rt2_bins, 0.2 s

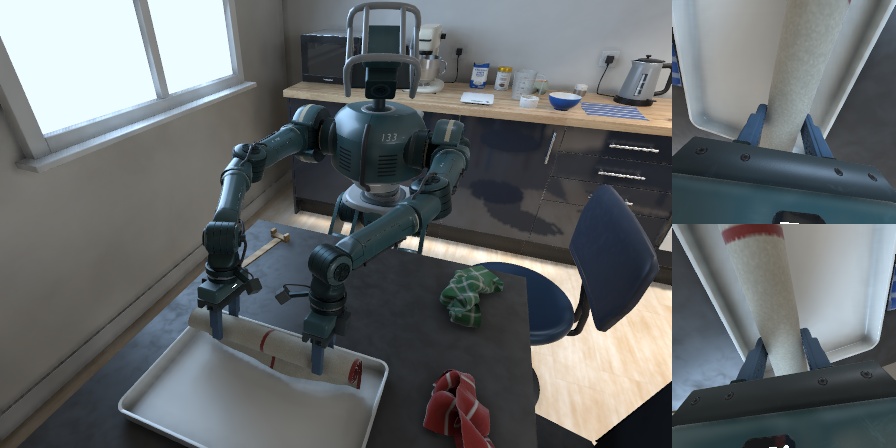R 678 -130 88, 20 0 -98, 98 1 20, 46. L 676 98 87, 20 1 -98, -98 -2 -20, 46. Base. Camera 1109 299 705, -78 -31 -54, -37 93 0

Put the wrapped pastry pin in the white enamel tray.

0 125 128 110 128 127 129 172 124 128 110 127 128 127 170 128 128 128
